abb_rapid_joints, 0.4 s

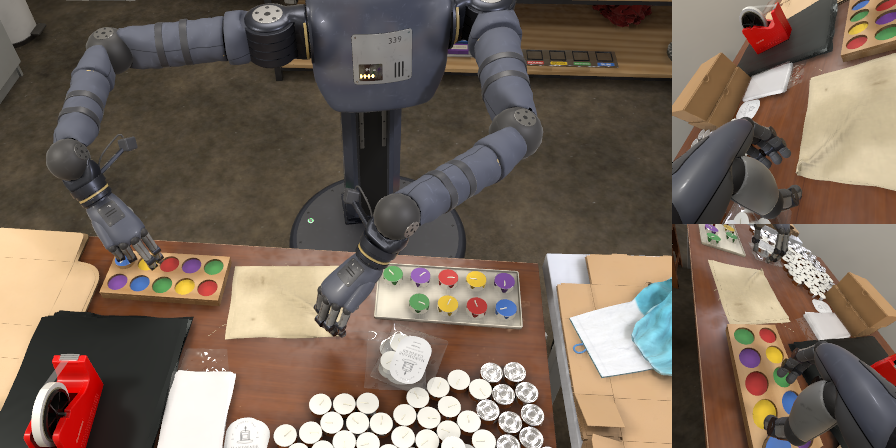R joints 87 94 -89 91 120 -63 -44, 441 -504 67, -6 9 -99, 82 57 1, 48, tips 15 15 125, 24 78 126, 7 78 125, -10 42 63, -22 40 57. L joints 82 -1 -78 57 80 -59 -6, 622 -144 59, 0 0 -100, -48 88 0, 36, tips 15 -22 124, 21 -72 125, 4 -72 125, -13 -73 121, -28 -75 109. Torso joints 518. Base. Camera 1263 -165 1032, -66 2 -76, 10 99 -5
T_ROB_R: MoveAbsJ [87.5,94.0,-89.3,90.9,119.7,-63.2,-43.8], vmax, fine, tool0;
T_ROB_R: g_MoveTo 48.2;
T_ROB_R: Set_thumb [14.9,15.0,124.5];
T_ROB_R: Set_index [23.6,78.4,125.6];
T_ROB_R: Set_middle [6.5,78.0,124.8];
T_ROB_R: Set_ring [-10.1,41.6,63.1];
T_ROB_R: Set_little [-22.0,40.5,56.8];
T_ROB_L: MoveAbsJ [81.9,-0.7,-77.6,56.9,80.4,-59.0,-6.4], vmax, fine, tool0;
T_ROB_L: g_MoveTo 35.5;
T_ROB_L: Set_thumb [14.9,-21.7,124.2];
T_ROB_L: Set_index [20.9,-72.4,125.1];
T_ROB_L: Set_middle [4.1,-72.1,125.4];
T_ROB_L: Set_ring [-12.7,-72.9,121.4];
T_ROB_L: Set_little [-27.6,-74.9,109.0];
Set_torso [518.3];
Set_base [0.0,0.0,0.0];

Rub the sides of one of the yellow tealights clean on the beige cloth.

T_ROB_R: MoveAbsJ [85.3,88.6,-86.9,104.1,108.8,-55.2,-24.2], vmax, fine, tool0;
T_ROB_R: g_MoveTo 48.3;
T_ROB_R: Set_thumb [15.1,14.9,124.5];
T_ROB_R: Set_index [24.0,78.9,125.6];
T_ROB_R: Set_middle [6.5,78.1,124.8];
T_ROB_R: Set_ring [-10.1,41.5,65.4];
T_ROB_R: Set_little [-21.6,39.9,58.9];
T_ROB_L: MoveAbsJ [81.8,8.6,-74.9,64.8,82.0,-62.2,-8.4], vmax, fine, tool0;
T_ROB_L: g_MoveTo 35.7;
T_ROB_L: Set_thumb [15.0,-22.1,124.3];
T_ROB_L: Set_middle [4.1,-72.0,125.4];
T_ROB_L: Set_ring [-12.7,-72.5,121.4];
T_ROB_L: Set_little [-27.6,-75.0,109.0];
Set_base [-0.1,0.0,0.0];
